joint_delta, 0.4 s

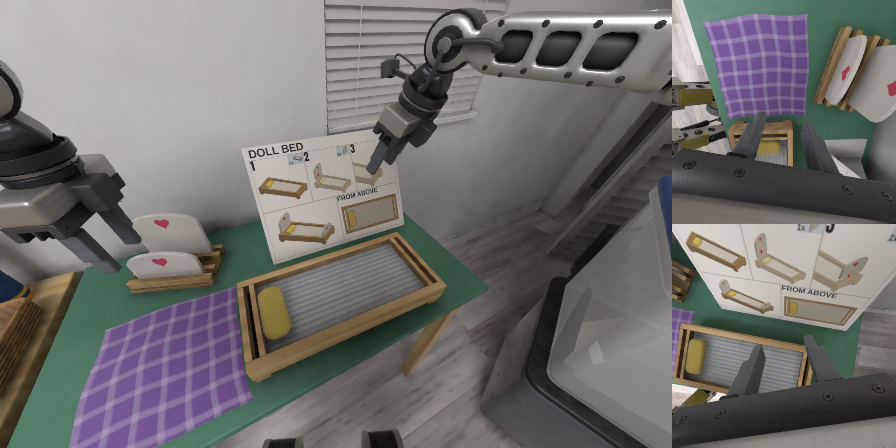R joints 116 36 -106 88 -73 68 8, 542 -122 277, 29 26 -92, 67 -74 0, 50. L joints 122 70 -107 119 106 -96 -37, 362 294 240, 0 -1 -100, 100 8 0, 45. Torso joints 320. Base. Camera 126 -4 481, 75 -4 -66, -6 -100 0

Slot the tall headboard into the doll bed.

R500500500501499500501500 L500501500501499500500500 B500500522
